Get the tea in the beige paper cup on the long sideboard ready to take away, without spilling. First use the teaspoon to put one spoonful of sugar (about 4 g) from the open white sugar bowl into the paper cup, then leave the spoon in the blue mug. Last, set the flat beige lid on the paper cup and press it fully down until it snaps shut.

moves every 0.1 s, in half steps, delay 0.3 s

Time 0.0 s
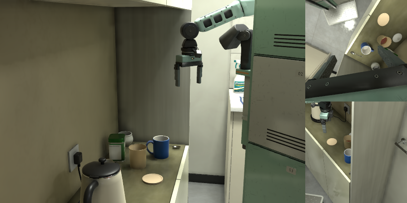C514 R538572619500600500417500445110e619489620

hold
R491518513498492492500
R479548534492478481500
R466576552488466474500
R463582557487462471460
R463582557488464472460
R465584557488466472460
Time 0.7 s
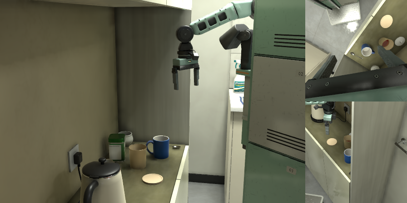C514 R534580624510599496424505435110e608493625

R464586555490466474460
R466586552491468476482
R467586552492470480500
R469590551492474480500
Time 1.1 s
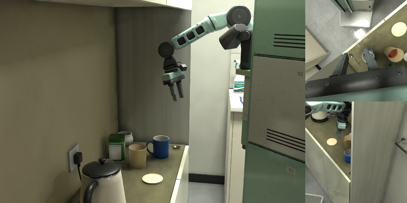C514 R527597635530595493444512418030e587505636

R469590549492474480500
R469590549492474481500
R469588549492474481500
R469590549492476481500
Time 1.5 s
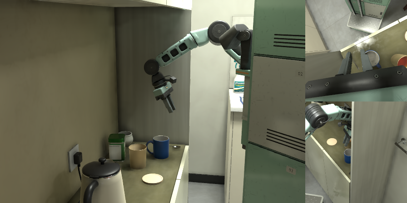C514 R521614645545589494462513408023e570523643

R472586546493478483500
R476582545493480485500
R480576539497484489500
R484574536497486490500
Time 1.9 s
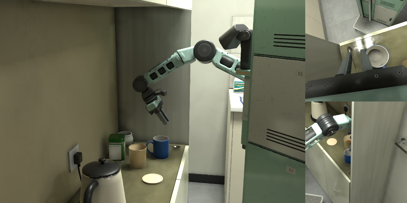C514 R514632655557582498479511403023e557545647

R487570533498488492500
R489568533496490493500
R493550525498492494500
R498526513
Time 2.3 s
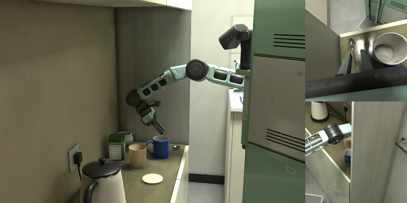C514 R511648664563577501491509401023e551566648

hold
hold
R499498498
hold
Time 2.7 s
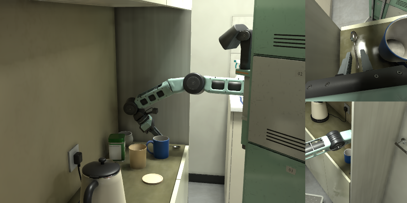C514 R510653666565576503494509401023e549577647

R502508501
R507520508500498500500
R508532512
R505538511
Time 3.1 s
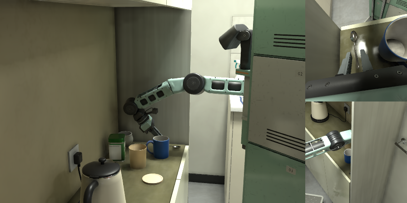C514 R510654666565576503494509401023e549577647

R504538505
R502534501
R502528499
R501522498
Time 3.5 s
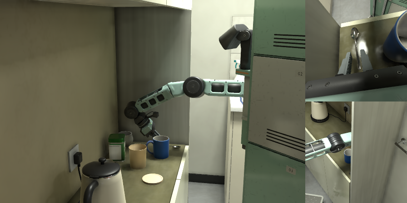C514 R511661669565576503495509401023e549583648

R501514498
hold
R501504498501498502477
hold
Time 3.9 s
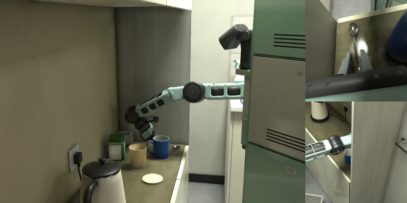C514 R511665669565576503495509401023e549588647

hold
hold
hold
hold
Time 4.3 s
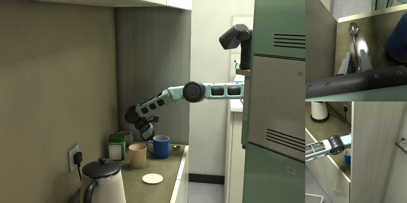C514 R511665668564576504496508400013e549587647

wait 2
R502476499
R501448498500500500500
R498424494500496500500
R500424492500486500500
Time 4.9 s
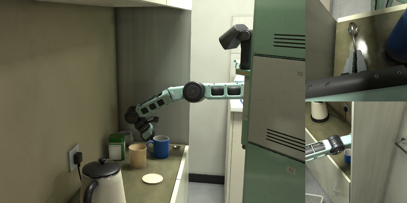C514 R511663669564576504496509400006e549586647

R501422483499460498500
R501422475501436498500e510384464
R502426464501418498500
R502436460503414497500
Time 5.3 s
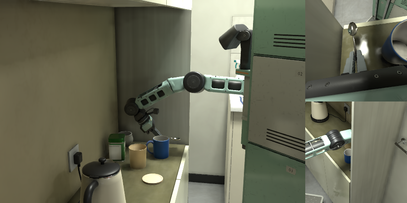C514 R510649667563576514512508401006e549570646

R506450452503412495500
R509462447505412494500
R508468443503412497500
R507472439503414497500
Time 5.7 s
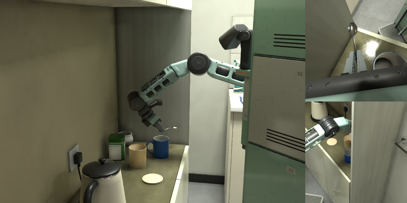C514 R511638660549575545559509419006e553547636

R503476434503414497500e539424457
R499480427503412497500e540434461
R493486423499414498500
R490490417498414499500
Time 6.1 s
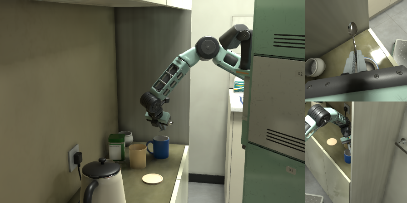C514 R512633649517572567594509467006e560530625

R488494412498414499500
R487498408496414499500
R491508413496418499500
R495520422496424499500
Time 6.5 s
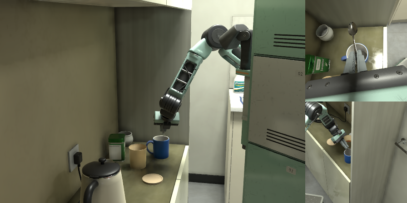C514 R510631633478573565597508524006e568520619

R502538439498434499500
R509552453498442499500e482518518
R518570470498452499500
R526580482498458499500
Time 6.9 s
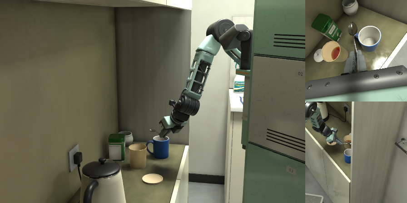C514 R508634618450574544572508569006e571516617

R529588487498462499500
R528588489498464499500
R524578491498470499500
R517564493500476500500
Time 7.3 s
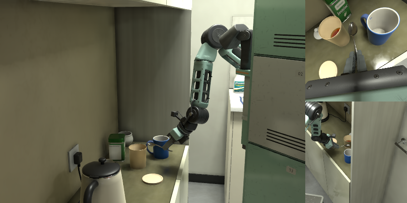C514 R513649613440576526549508587006e564525623

R510544497500486500500
R504532499500492500519
R502516499
hold
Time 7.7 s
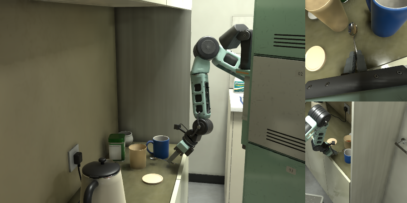C514 R516663612437576515533509594006e557537628

hold
hold
hold
hold
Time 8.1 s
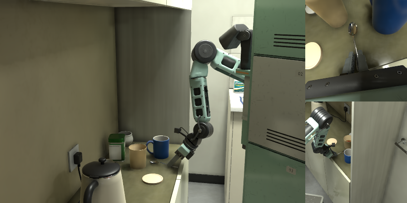C514 R516665612437576514532509594025e555539629

hold
R501494502512506517500
R499490502522510537500
R499488498528508550500
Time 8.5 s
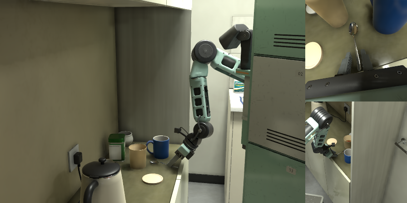C514 R516665612437576514532509594025e556539629

R496490499528506552500
R496492499528504552500
R496496499528502550500e473598423
R498496501519500534500
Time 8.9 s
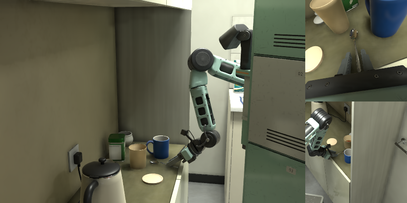C514 R516663612418549529535503594025e549551619

R499498498509500516500
hold
hold
hold
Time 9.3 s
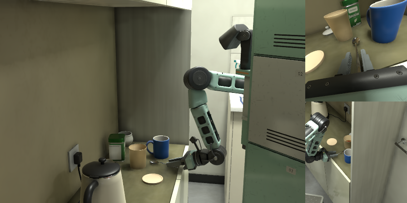C514 R515663612411530534535500594025e546565609

hold
hold
R501498498
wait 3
R499502502e501498489
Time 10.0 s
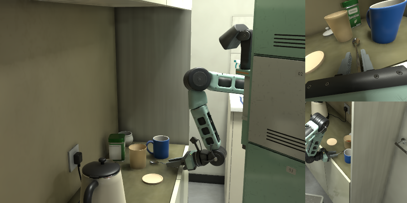C514 R515663612411529534535500594025e546565609

R497504505e502500480
R497508505e502506479
R501510502e501506477
R502508499
hold
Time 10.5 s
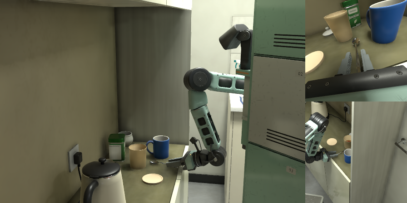C514 R515663613411529534535500594025e546565606

hold
R499502498500500500474
hold
hold
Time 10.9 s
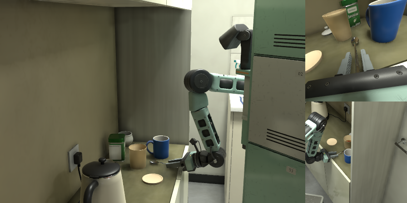C514 R515664613411529534536500593025e546566604

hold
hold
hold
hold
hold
